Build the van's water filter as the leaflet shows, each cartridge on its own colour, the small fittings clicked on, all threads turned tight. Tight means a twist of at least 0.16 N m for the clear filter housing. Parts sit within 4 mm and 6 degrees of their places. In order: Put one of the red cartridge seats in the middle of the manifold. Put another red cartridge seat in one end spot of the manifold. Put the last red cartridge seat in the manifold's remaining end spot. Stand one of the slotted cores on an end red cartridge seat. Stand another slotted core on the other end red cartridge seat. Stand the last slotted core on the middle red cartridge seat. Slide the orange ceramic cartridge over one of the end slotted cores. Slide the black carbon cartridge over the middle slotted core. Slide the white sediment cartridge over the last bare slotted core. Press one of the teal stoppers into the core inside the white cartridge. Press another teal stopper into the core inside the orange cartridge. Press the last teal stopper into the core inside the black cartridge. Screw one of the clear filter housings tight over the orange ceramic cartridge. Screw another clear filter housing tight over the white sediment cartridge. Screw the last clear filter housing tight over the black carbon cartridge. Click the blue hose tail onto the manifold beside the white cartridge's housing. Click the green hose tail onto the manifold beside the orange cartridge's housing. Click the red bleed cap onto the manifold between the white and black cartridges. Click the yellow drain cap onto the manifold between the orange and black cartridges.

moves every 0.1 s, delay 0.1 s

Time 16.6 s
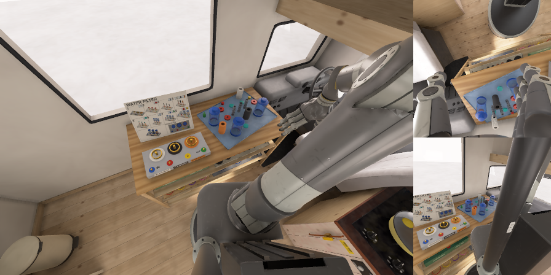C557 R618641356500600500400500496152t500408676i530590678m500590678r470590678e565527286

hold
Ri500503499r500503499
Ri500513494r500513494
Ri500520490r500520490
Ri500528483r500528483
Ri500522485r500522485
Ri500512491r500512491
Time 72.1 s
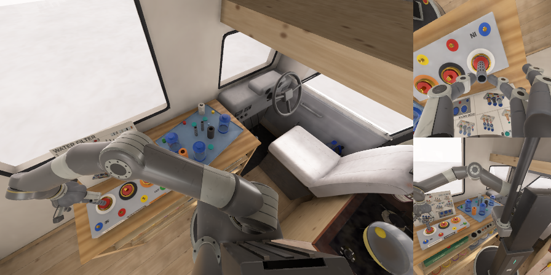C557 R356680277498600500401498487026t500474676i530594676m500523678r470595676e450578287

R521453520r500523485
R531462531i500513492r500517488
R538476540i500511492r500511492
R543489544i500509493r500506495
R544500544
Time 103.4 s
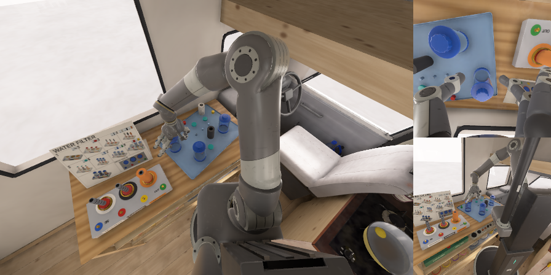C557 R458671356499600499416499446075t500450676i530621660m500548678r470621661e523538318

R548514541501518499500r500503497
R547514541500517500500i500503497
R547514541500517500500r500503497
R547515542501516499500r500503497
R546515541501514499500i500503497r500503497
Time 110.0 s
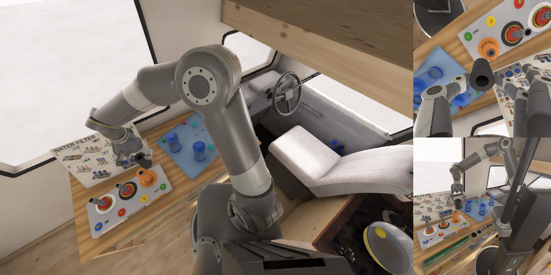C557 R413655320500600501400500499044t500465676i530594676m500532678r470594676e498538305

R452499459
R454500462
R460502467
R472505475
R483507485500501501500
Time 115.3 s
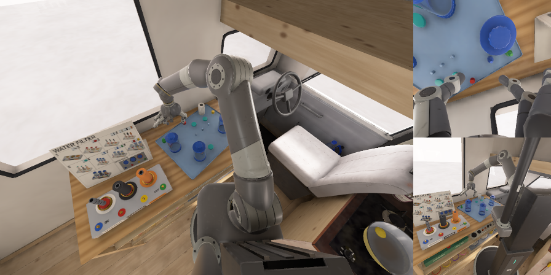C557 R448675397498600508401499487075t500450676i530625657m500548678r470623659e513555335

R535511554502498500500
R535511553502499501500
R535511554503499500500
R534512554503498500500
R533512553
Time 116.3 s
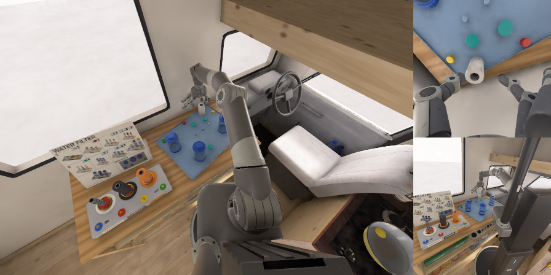C557 R485688453497599512402499481075t500450676i530625657m500548678r470623659e523592356

R506504511
hold
hold
hold
hold
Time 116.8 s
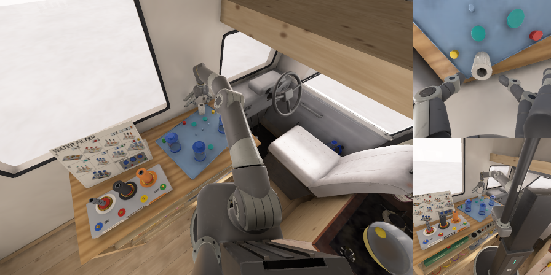C557 R487690458497599513402500481075t500450676i530625657m500548678r470623659e521600357

hold
R500500500
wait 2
R500505500t500505500m500495500r500502498
R500511500
R500517500t500505500m500495500
R501518500t500505500m500495500
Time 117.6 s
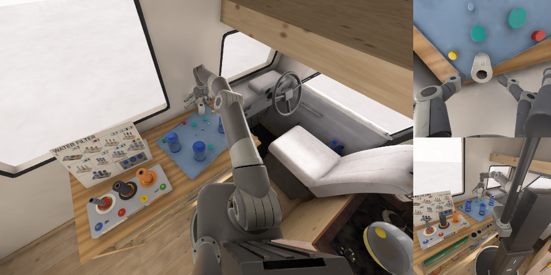C557 R487692458497599514402500481069t500452676i530625657m500545678r470622659e521602357

R501516500t500505500m500495500
R500512501t500505500m500495500
R500507500t500505500m500495500
R500504499t500505500m500494500
Rt500505500m500494500
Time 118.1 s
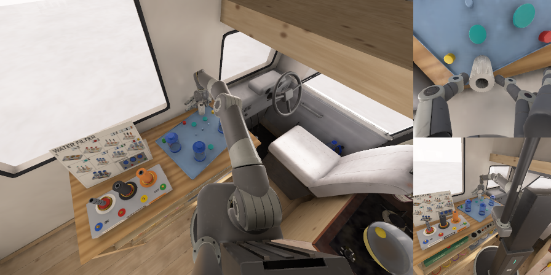C557 R487700458497599514402500481055t500459676i530625657m500538678r470622660e521606358

Rt500505500m500494500
Rt500503500m500495499
Rt500507498i500495505m500488496r500499500
Rt500513497i500493506m500480494r500496504
R500499500t500514496i500493506m500479493r500493506
R500491500t500515496i500492506m500479494r500493505
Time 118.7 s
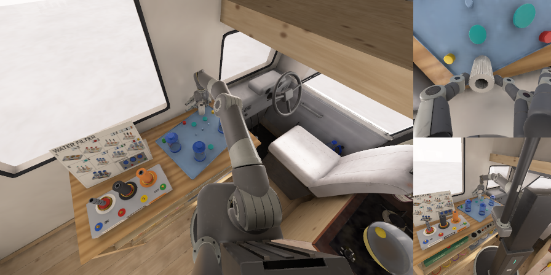C557 R487700458497599514402500481049t500462676i530620661m500534678r470618663e521606358

R500481500i500492506r500493505
R501475500i500492506r500493505
R501476500t500514497i500492505r500493505
R500486500i500492505
R499495500i500493504r500498501
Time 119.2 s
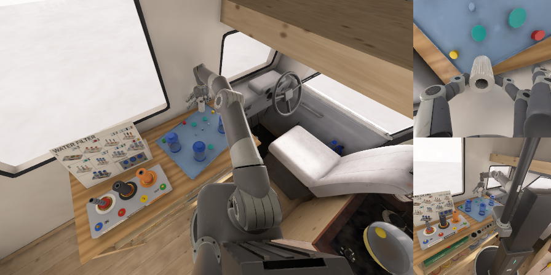C557 R488690458497599514402500481048t500462676i530608670m500534678r470608670e521600357

Ri500492504r500501499
hold
R501498499i500494503r500498501
R501489499i500494503r500496502
R499477499
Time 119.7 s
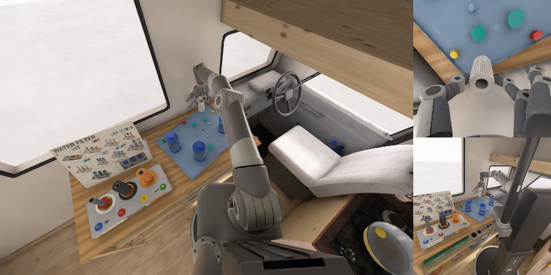C557 R488689458497599514402500481048t500462676i530598675m500534678r470606671e521600357

R496461495r500496502e503477496
R491451488r500496502e505465492
R484451477
R477457466r500496502
R470466458499499500500
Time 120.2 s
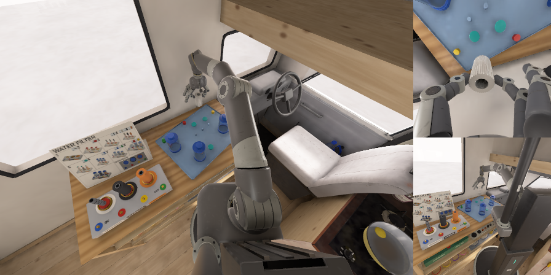C557 R482667450497599514402500481048t500462676i530595676m500534678r470600674e523583353

R467475454
R465484451
R464489450r500498501
R464493449
R463496449499499500500
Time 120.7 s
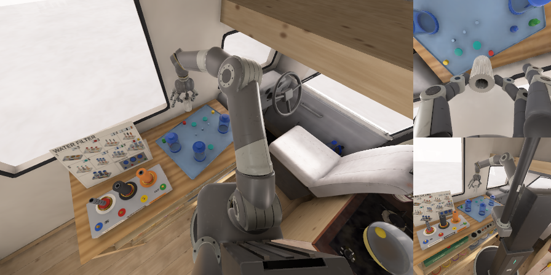C557 R463656424497599514402500480048t500462676i530595676m500534678r470597676e522559340

R464498450
R464499450e489485483
R464499450500499500500e489487484
R464499449
R463499449499499500500
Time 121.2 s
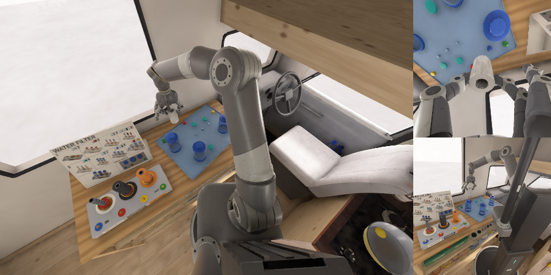C557 R442655395497599514402500479048t500462676i530595676m500534678r470597676e516549329

R463499449
R463499449
R464499450500499500500
R464499449
R464499450499499500500
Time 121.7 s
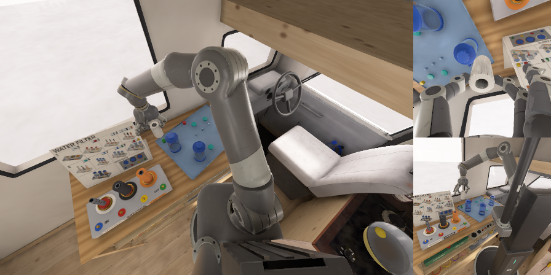C557 R424655370497599514403500478048t500462676i530595676m500534678r470596676e505544319

R464499450
R464499450
R464499449500499501500
R464499449
R464499450500499500500
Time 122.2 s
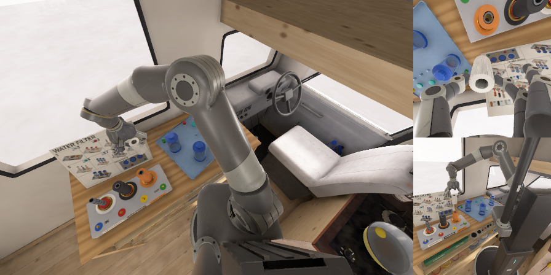C557 R404654341497599513403500476048t500462676i530595676m500534678r470596676e493544311

R463499450
R463499450500499501500e473512486
R464499449e473513485
R464499449e471515482
R464499450500499500500
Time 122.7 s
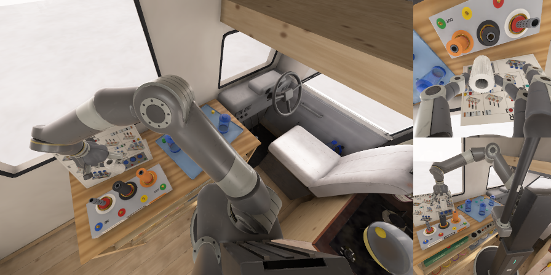C557 R381654310497599514403500475048t500462676i530595676m500534678r470596676e478550302

R464501449
R464502450
R466503453500499501500
R470504458
R479507470
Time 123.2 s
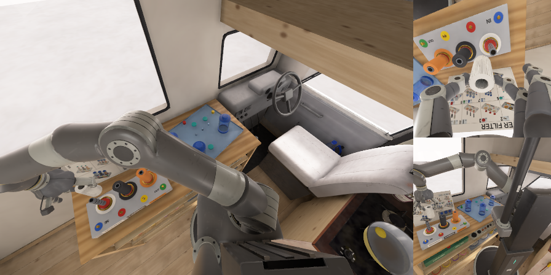C557 R361655283497599514403501474048t500462676i530595676m500534678r470596676e460562288

R488509483
R495506493
hold
hold
hold
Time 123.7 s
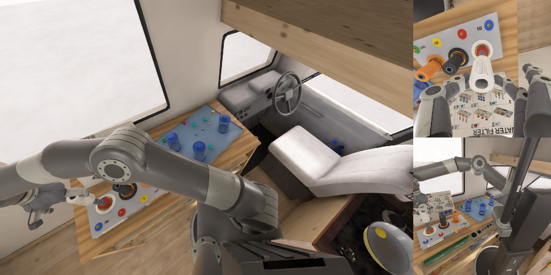C557 R356658276496599514403500474048t500462676i530595676m500534678r470596676e454568282

hold
hold
hold
R500505500
R500511500
R500514500
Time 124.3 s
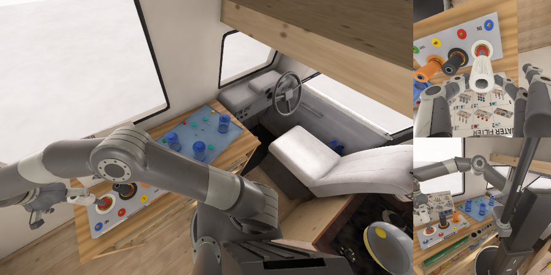C557 R356659276496599514403500474048t500462676i530595676m500534678r470596676e454568282

R500516500
R501524500
R500532501500500500500
R500538501
R500538500
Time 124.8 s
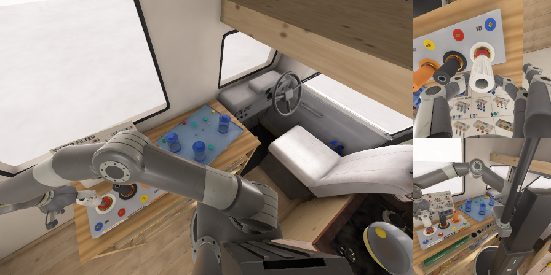C557 R356673276497599514403500474048t500462676i530595676m500534678r470596676e452573283

R501531499500500500500
R501520500
R500509500
hold
hold
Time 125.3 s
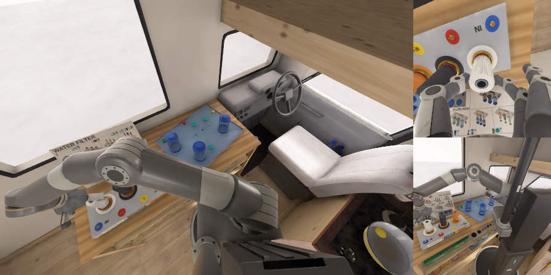C557 R356686276497599514403501474048t500462676i530595676m500534678r470596676e448580284

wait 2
Rt500507499m500489498
R500500500t500501500m500499500
Rt500498500m500501500
R501498500t500497500m500502500
R501489500t500496500m500503500e502496503
R501476501t500493500i500509496m500508500r500508496
R505460506i500517491m500507500r500516491
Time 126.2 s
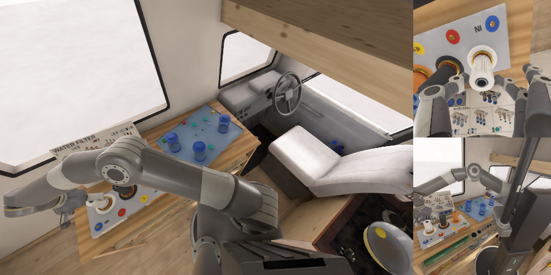C557 R356685276497599514403500474053t500460676i530595676m500536678r470596676e449579284

R510450512t500496500i500521487r500521487
R520453525499499499500i500518487r500518487
R530464537i500512491r500510492
R536480546499499499500i500509493r500505496
R539493550499499499500r500508493
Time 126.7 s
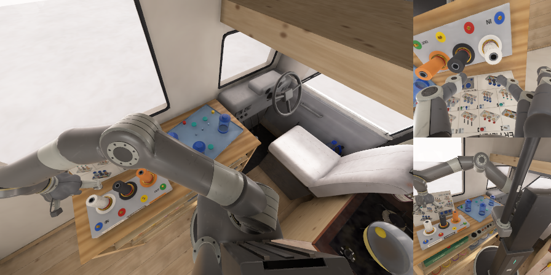C557 R364661287496599513404500473066t500454676i530619662m500543678r470618663e460562291

R540502551499499499500i500503497
R540506550498498499500i500501499r500504496e531486530
R540508550498498499500i500501499r500501499e530490529
R540508551499498499500i500503497r500501499e529491525
R540508550499498499500i500503497
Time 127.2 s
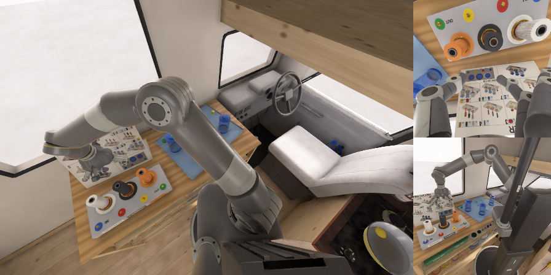C557 R386662315496599510405500470066t500454676i530622659m500543678r470622659e479552306

R539508549498498499500
R540508551498499499500i500503497
R540508551499499499500
R539508550499498499500
R539508549498498499500
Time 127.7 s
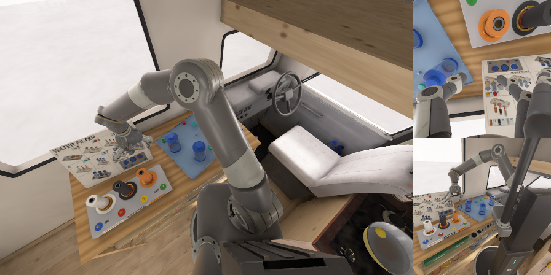C557 R409666343497600507406500466066t500454676i530622659m500543678r470623658e495549318

R539508550498498499500
R540507551499498499500
R540508550499498499500
R539508549499498499500
R539508551499498499500
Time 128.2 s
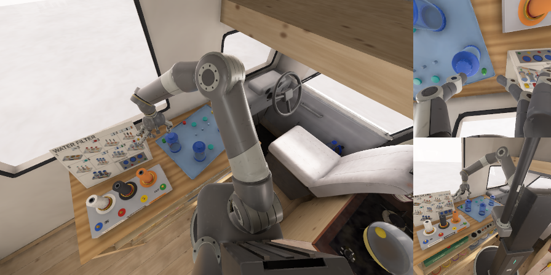C557 R431671371498600504408500462066t500454676i530622659m500543678r470623658e508552329

R540508550499498499500
R540508550e521517520
R539508550499499500500
R539511549499498500500
R538516548499498499500
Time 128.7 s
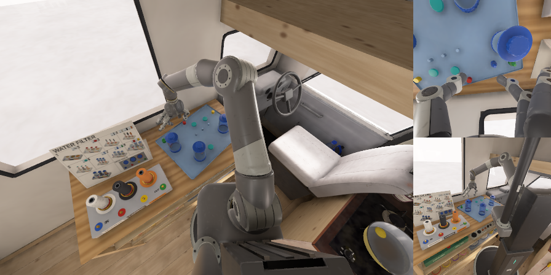C557 R453675399499600501409500459066t500454676i530622659m500543678r470623658e519561340

R535525545
R531535540
R523545529
R514549518501499500500
R505540508
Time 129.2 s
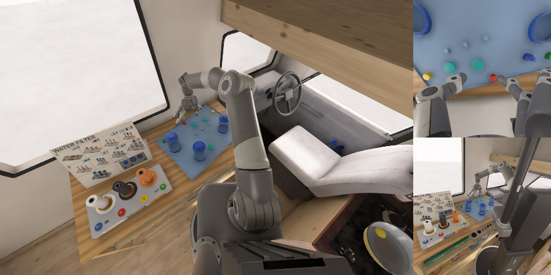C557 R471692422500600499410500457066t500454676i530622659m500543678r470623658e524578351

R501528502501500500500
R500513500
R500503499
hold
hold
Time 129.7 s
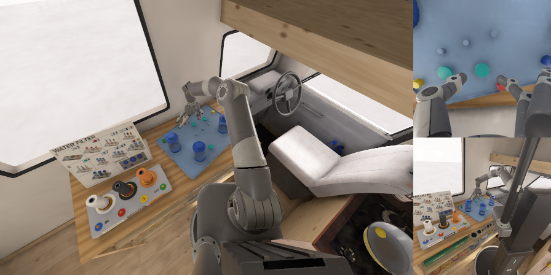C557 R473705424500600500410500456066t500454676i530622659m500543678r470623658e523587354

hold
hold
hold
R499505500t500505500i500502498m500495500r500501499
R499512501
R500517501t500505500m500495500
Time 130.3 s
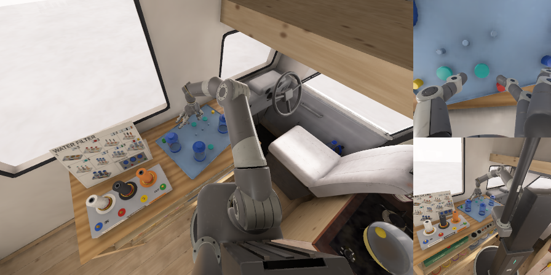C557 R472706424500600500410500456062t500456676i530622660m500541678r470623658e523587354

R500518500t500505500i500503497m500495500r500502498
R500516499t500505500m500495500
R500513500t500505500m500495500
R500507501t500505500m500495500
R501504500t500505500m500495500
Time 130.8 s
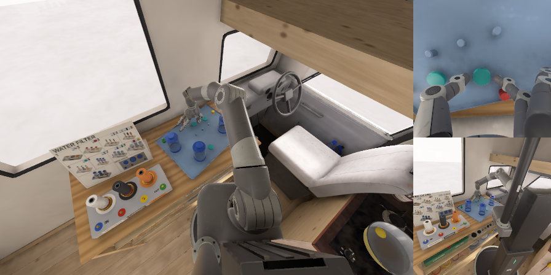C557 R472714424500600500410500456050t500462676i530621661m500535678r470622659e522593356

Rt500505500m500495500
Rt500505500m500495500
Rt500505500m500495500
Rt500502499m500496499
Rt500507498i500501499m500488496r500499500
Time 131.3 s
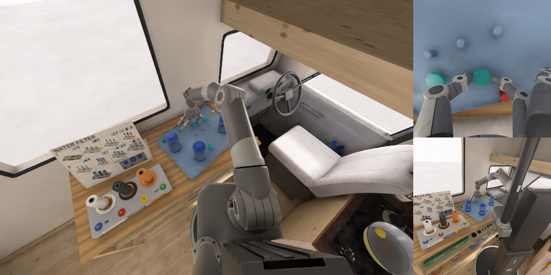C557 R472715424500600500410500456039t500468676i530621661m500529679r470622659e522594356

R500498500t500512496i500497502m500480493r500496504
R500491500t500514496i500494505m500479493r500493506
R500482500t500514496i500493505r500493505
R500476499i500495503r500493505
R500476499i500496503r500493505
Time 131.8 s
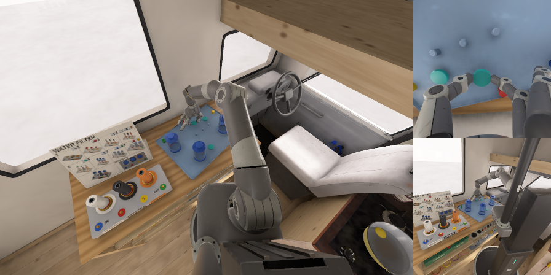C557 R472710424500600500410500456036t500469676i530612667m500528678r470613666e522591355

R500485500i500493504r500493505
hold
Ri500496502r500497502
Ri500495502r500501499
R500498500i500494503
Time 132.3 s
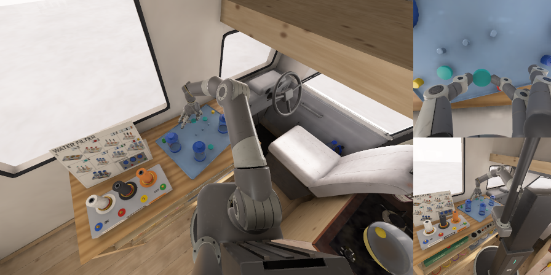C557 R472705424500600500410500456036t500469676i530604672m500528678r470606672e523587354

R500488500i500494503r500500499e504495499
R499476499i500494503r500497502
R497460495r500495503
R491449488r500494503
R482448478r500498501
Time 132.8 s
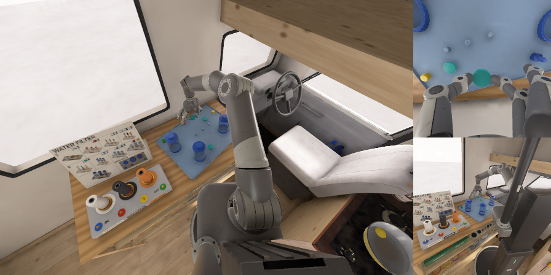C557 R471691422500600501410500456036t500469676i530596676m500528678r470604673e524580352

R474454468i500499500r500498501
R468464459r500497501
R464474454499499499500
R461484451
R460490450r500497501
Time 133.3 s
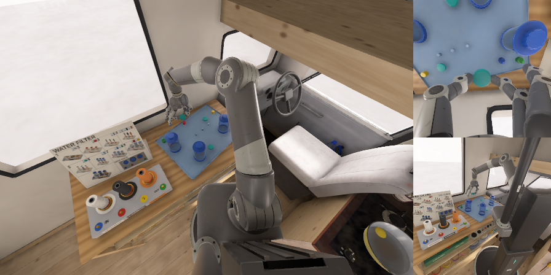C557 R455671402500600501410500455036t500469676i530595676m500528678r470598675e520561341

R461496450499499500500e485488487
R461499450e484492489
R460500450
R459501449500499500500
R460501449
